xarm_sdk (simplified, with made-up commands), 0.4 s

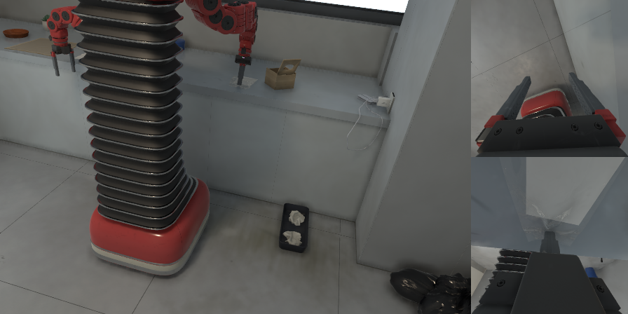R 548 -238 658, -38 -1 -92, 3 -100 0, 0. L 291 617 650, 1 0 -100, 95 -31 1, 80. Camera -1217 -635 1290, 84 18 -52, 26 -96 9
right.set_servo_cartesian([547.5, -238.2, 658.3, -179.8, 22.6, 1.9])
right.set_gripper_position(0)
left.set_servo_cartesian([291.4, 617.1, 650.0, 179.7, -0.3, 71.7])
left.set_gripper_position(850)

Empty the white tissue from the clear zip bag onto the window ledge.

right.set_servo_cartesian([547.3, -238.1, 658.0, -179.8, 22.7, 1.9])
right.set_gripper_position(255)
left.set_servo_cartesian([291.4, 617.3, 649.9, 179.7, -0.2, 71.6])
